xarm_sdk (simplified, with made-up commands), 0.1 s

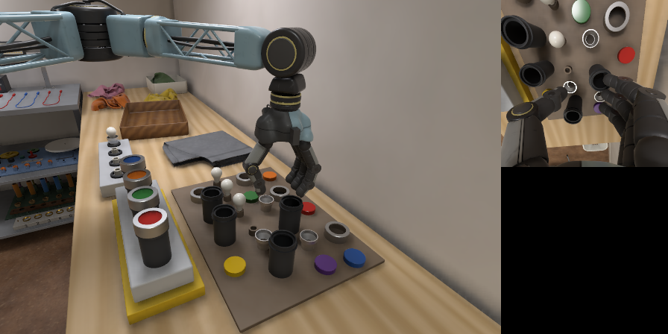R 429 -563 952, 0 0 -100, 39 -92 0, 61, tips 0 -43 176, 30 41 178, 0 41 178, -30 41 178. Camera -123 -554 1279, 88 9 -46, 11 -99 2
arm.set_servo_cartesian([428.6, -562.7, 952.1, -179.7, 0.0, 22.7])
arm.set_gripper_position(343)
arm.move_thumb(0.0, -43.3, 175.9)
arm.move_index(30.3, 41.1, 178.0)
arm.move_middle(0.0, 41.5, 178.2)
arm.move_ring(-30.3, 40.6, 177.7)

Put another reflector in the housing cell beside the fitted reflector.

arm.set_servo_cartesian([398.8, -613.5, 923.5, -180.2, -0.1, 19.9])
arm.move_thumb(0.0, -43.7, 176.0)
arm.move_index(30.3, 41.3, 178.0)
arm.move_middle(0.0, 41.5, 178.1)
arm.move_ring(-30.3, 41.0, 177.7)
